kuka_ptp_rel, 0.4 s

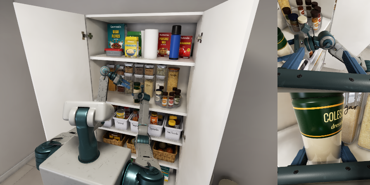R joints 68 -18 58 -156 54 -26, 900 77 1418, 77 61 -19, 62 -79 1, 62. L joints 82 0 77 -121 112 -21, 701 79 1561, 31 -79 -53, -93 -37 0, 88. Torso joints 885. Camera -310 -303 1903, 90 26 -35, 29 -96 2

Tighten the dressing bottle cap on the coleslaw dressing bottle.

R: PTP_REL {A1 0.02, A2 0.00, A3 -0.06, A4 0.01, A5 -0.03, A6 -0.01}
R: GRIP(52.7)
L: PTP_REL {A1 -0.09, A2 -0.14, A3 0.06, A4 -0.14, A5 -0.05, A6 -0.01}
